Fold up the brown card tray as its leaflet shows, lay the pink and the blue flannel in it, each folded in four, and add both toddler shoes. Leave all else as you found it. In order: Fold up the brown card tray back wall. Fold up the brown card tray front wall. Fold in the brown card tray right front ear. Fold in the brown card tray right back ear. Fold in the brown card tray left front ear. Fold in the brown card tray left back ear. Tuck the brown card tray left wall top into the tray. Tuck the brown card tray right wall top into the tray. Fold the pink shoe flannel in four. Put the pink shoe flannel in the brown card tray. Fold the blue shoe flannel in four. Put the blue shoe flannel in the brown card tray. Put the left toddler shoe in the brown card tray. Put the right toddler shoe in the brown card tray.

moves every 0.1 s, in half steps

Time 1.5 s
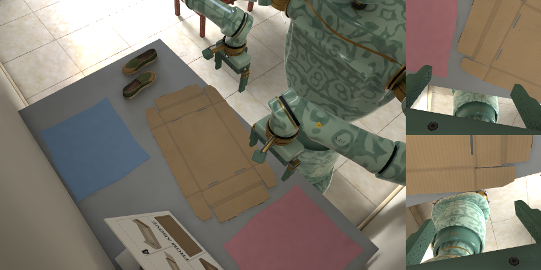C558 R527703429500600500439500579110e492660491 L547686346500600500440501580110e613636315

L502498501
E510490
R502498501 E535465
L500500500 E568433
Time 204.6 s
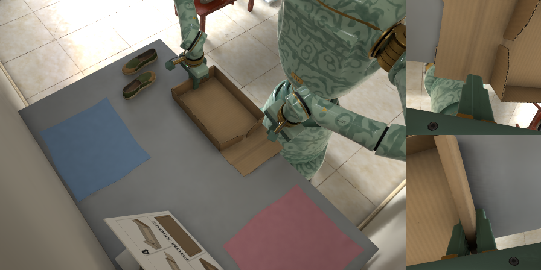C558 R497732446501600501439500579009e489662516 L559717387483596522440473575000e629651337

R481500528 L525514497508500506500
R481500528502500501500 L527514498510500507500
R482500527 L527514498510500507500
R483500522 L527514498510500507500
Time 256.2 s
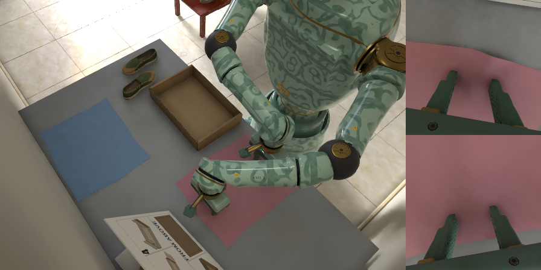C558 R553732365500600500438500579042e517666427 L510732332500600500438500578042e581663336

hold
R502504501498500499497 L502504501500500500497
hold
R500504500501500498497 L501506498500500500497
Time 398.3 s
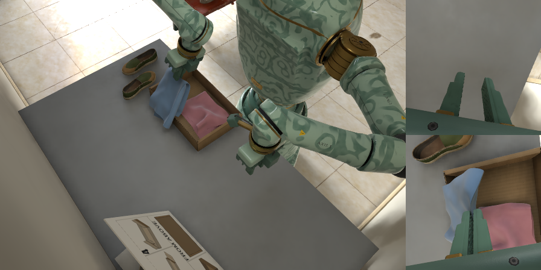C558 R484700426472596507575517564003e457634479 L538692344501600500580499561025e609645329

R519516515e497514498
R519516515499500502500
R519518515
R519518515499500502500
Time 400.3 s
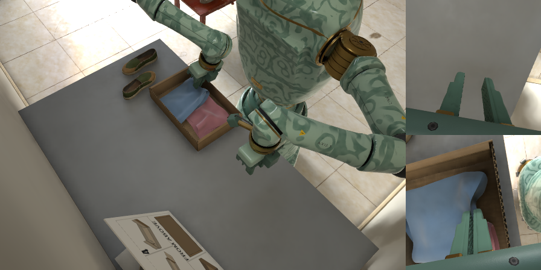C558 R500724438473596508576515564003e456651472 L538692344501600500580499561025e609645329

R503516502500500497500
hold
hold
R502500501
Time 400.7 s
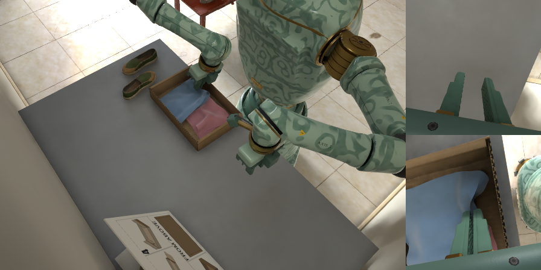C558 R500726438475596508576515564003e456653473 L538692344501600500580499561025e609645329

hold
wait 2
R502498501503502500500
R502500504504502498500
R504502505505502494500
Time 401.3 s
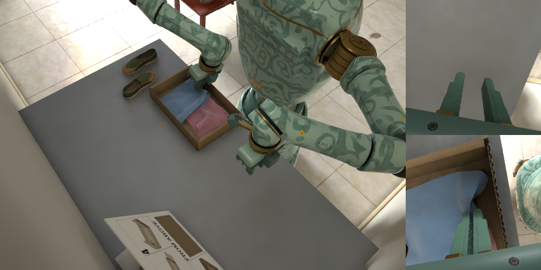C558 R500726439475596510576513563003e456653472 L538692344501600500580499561025e609645329

R505502506505502491500
R505502506507502490500
R505502506506502492500
R505502506505502494500
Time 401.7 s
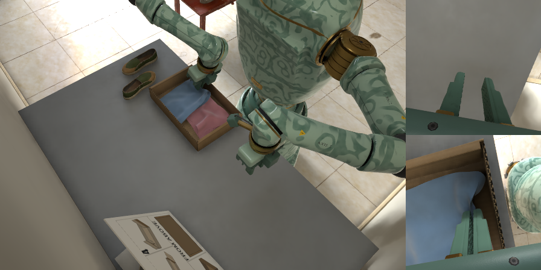C558 R501726440482597514578506563003e455654474 L538692344501600500580499561025e609645329

R504502505504502495500
R502500504
hold
hold
hold
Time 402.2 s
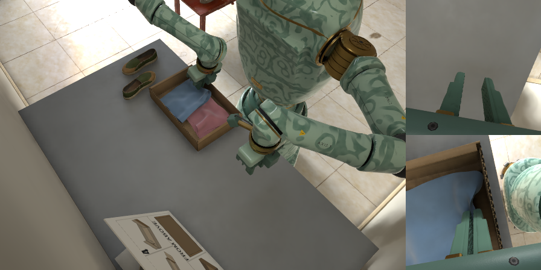C558 R502727440484597516578503562003e455655475 L538692344501600500580499561025e609645329

R500500500500500500516
hold
hold
hold
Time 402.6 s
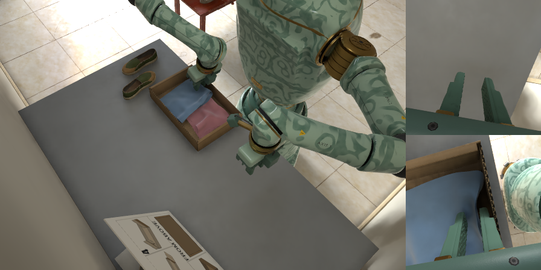C558 R502727440484597516578503562019e455655475 L538692344501600500580499561025e609645329

R502498501
hold
R502492501
R501484498
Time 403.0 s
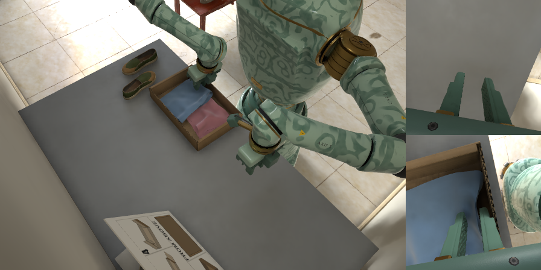C558 R502726440484597516578503562019e455655475 L538692344501600500580499561025e609645329

R504472495
R505460494
R505448494
R503440492
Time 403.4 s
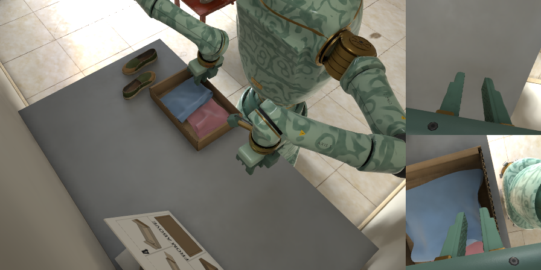C558 R502717439484597516579503562019e456650474 L538692344501600500580499561025e609645329

R503450492
R502474497
R500494500
hold
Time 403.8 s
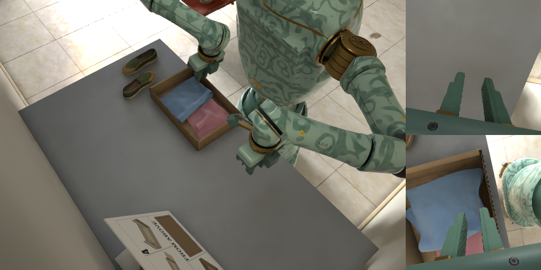C558 R503712438484597516579503562019e456645474 L538692344501600500580499561025e609645329

hold
hold
R490494503500494497540
R479488504499486494540
R465480506496478492540
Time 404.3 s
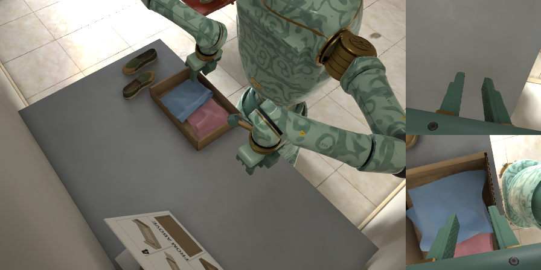C558 R500711438485598515576501566057e455644477 L538692344501600500580499561025e609645329

R457476507497474490533
R454474507497470488500
R454474507497470488500
R453472509496470489500
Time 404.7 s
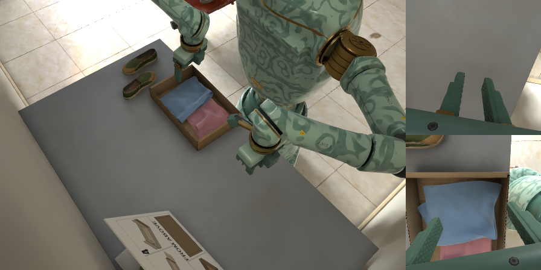C558 R491706440491599510560497580090e452640491 L538692344501600500580499561025e609645329

R453474509497470490500
R454478510498470493500
R457484510499470494500
R459488511498468496500
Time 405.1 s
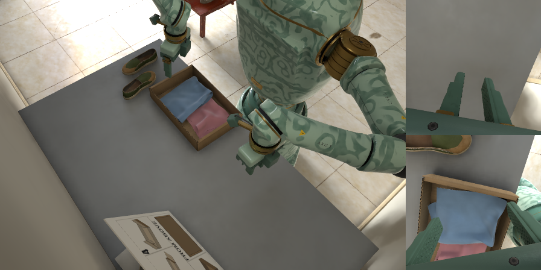C558 R481701442495600507541496591090e452638503 L538692344501600500580499561025e609645329

R460488512498468496500
R459488511498468499500
R459490511498468499500
R460490512498468499500
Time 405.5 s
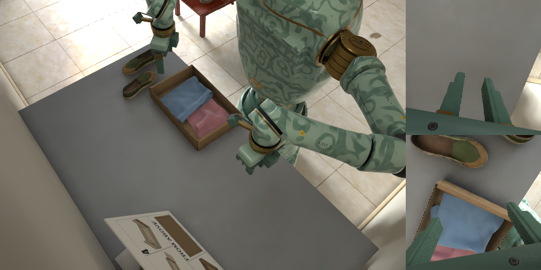C558 R472699444497600504517496598090e452637511 L538692344501600500580499561025e609645329

R460490512498468499500
R460490512500468497500
R460490512498468496500
R460490512497468498500
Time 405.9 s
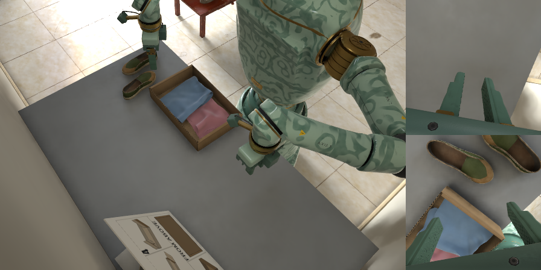C558 R463697447498600502494498600090e454636517 L538692344501600500580499561025e609645329

R459488514498468499500
R460488512498468499500
R461490511498470499500
R467492510498476499500
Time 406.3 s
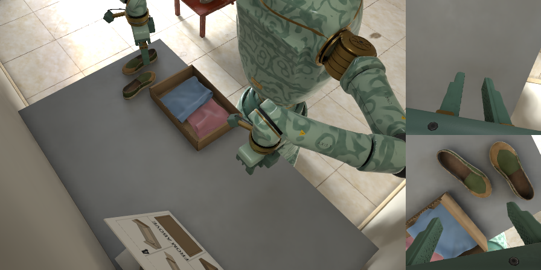C558 R454695449500600500470500596090e455636521 L538692344501600500580499561025e609645329

R477494507498482499500
R489496504500490500500
hold
hold
